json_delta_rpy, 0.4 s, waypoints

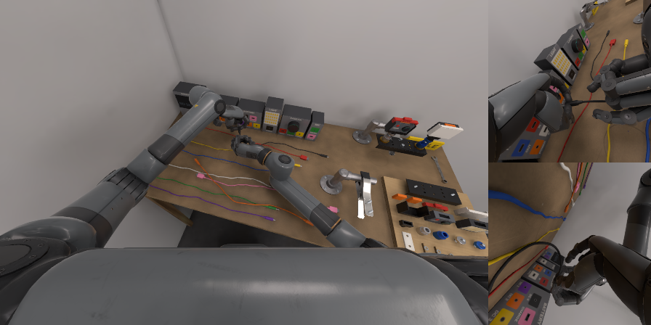R 567 12 917, 97 21 -12, -21 98 2, 14, tips 25 24 124, 26 74 124, 6 35 77, -12 33 68. L 626 29 903, -1 -5 -100, -52 85 -4, 0, tips 17 -43 107, 25 -62 109, 6 -45 64, -14 -43 56. Base. Head 0 58. Camera 119 0 1440, 53 0 -85, 0 -100 0

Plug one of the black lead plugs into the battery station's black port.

{"right": {"position": {"x": 26.8, "y": 6.2, "z": -3.8}, "rotation": {"roll": 0.0, "pitch": 0.0, "yaw": -3.5}, "thumb": {"thumb_x": -0.3, "thumb_y": 0.6, "thumb_z": -0.4}, "index": {"index_x": -0.2, "index_y": 0.2, "index_z": 0.0}, "middle": {"middle_x": 0.0, "middle_y": -0.1, "middle_z": 0.0}, "ring": {"ring_x": 0.4, "ring_y": 0.0, "ring_z": 0.0}}, "left": {"grip": 0.01, "thumb": {"thumb_x": 3.3, "thumb_y": -10.6, "thumb_z": -6.4}, "index": {"index_x": -1.0, "index_y": 9.7, "index_z": -5.3}, "middle": {"middle_x": 0.0, "middle_y": 0.0, "middle_z": -0.1}, "ring": {"ring_x": 0.1, "ring_y": 0.0, "ring_z": -0.1}}}
